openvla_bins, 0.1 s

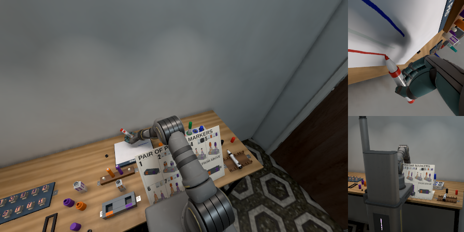R -296 126 876, -68 -31 66, -60 76 -26, 15, tips 12 23 104, 20 49 105, 5 51 105. Base. Camera 762, 0 -72 -69

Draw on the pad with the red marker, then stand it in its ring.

126 124 123 128 128 128 1 128 128 128 128 128 128 128 128 128 128 128 128
